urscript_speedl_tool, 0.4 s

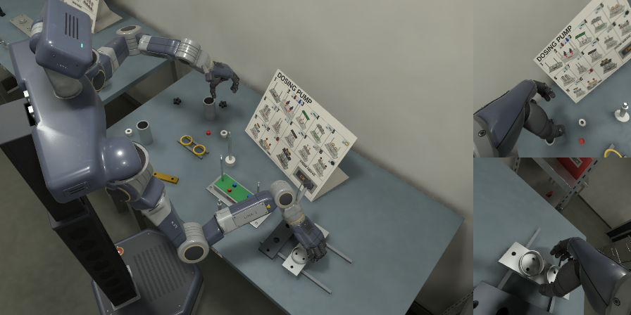R 226 1196 560, 0 100 0, 77 0 -64, 68, tips 15 5 125, 21 88 126, 5 89 126, -12 88 122, -28 89 109. L -51 1009 1073, -1 100 0, -89 -1 -45, 62, tips 15 -8 125, 24 -85 125, 7 -85 125, -10 -41 66, -22 -39 59. Base. Camera 2123, 0 79 61, 100 0 0

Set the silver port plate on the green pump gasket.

speedl(in_tool([0.002, -0.008, 0.049, 0.00, 0.00, 0.00]), a=5) # right
rq_move(72) # right
set_thumb([0.000, 0.000, 0.000]) # right
set_index([0.000, 0.000, 0.000]) # right
set_middle([0.000, 0.000, 0.000]) # right
set_ring([0.000, 0.000, 0.000]) # right
set_little([0.000, 0.000, 0.000]) # right
speedl(in_tool([0.000, 0.000, 0.000, 0.00, 0.00, 0.00]), a=5) # left
rq_move(92) # left
set_thumb([0.000, 0.000, 0.000]) # left
set_index([0.000, 0.000, 0.000]) # left
set_middle([0.000, 0.000, 0.000]) # left
set_ring([0.000, 0.000, 0.000]) # left
set_little([0.000, 0.000, 0.000]) # left
set_base([0.000, 0.000, 0.000])
